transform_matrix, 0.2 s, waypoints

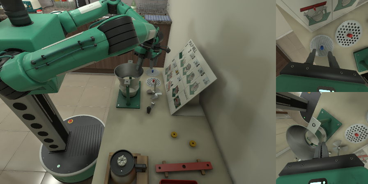R 554 15 165, -31 -22 -93, 76 53 -38, 2. L 689 189 62, -1 0 -100, -71 -71 1, 42. Base. Camera 450 -674 624, 11 72 -68, 99 -13 2
right matrix: -0.576 0.756 -0.310 0.554 0.817 0.533 -0.219 0.015 -0.001 -0.379 -0.925 0.165; gripper: 0.002
left matrix: 0.707 -0.707 -0.009 0.689 -0.707 -0.707 -0.001 0.189 -0.005 0.007 -1.000 0.062; gripper: 0.042
base: 0.000 0.000 0.000

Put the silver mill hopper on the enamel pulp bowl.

right matrix: -0.576 0.755 -0.313 0.553 0.817 0.532 -0.221 0.015 -0.001 -0.383 -0.924 0.160; gripper: 0.000
left matrix: 0.707 -0.707 -0.009 0.689 -0.707 -0.707 0.000 0.189 -0.006 0.006 -1.000 0.062
